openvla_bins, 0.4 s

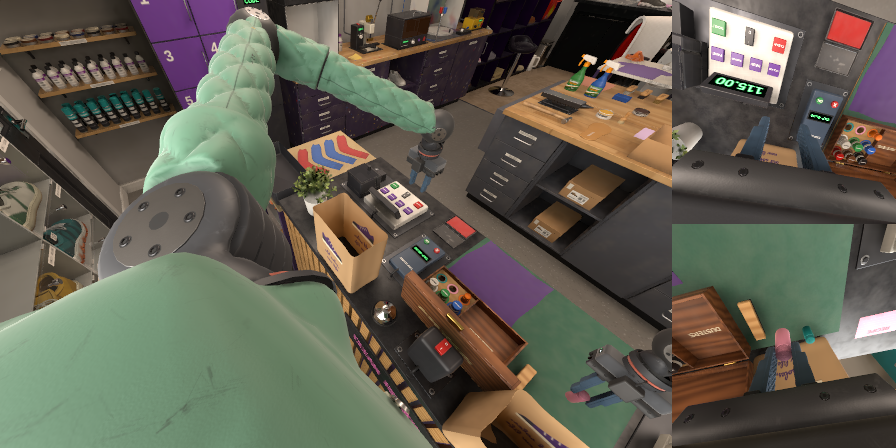R 553 379 546, -28 75 61, 55 64 -54, 21. L 280 -135 839, 0 64 77, 57 63 -53, 40. Base. Head 55 50. Camera 1694, -1 -64 -77

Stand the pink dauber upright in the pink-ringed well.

101 80 164 128 128 128 43 127 128 127 128 128 128 92 128 128 128 128 128
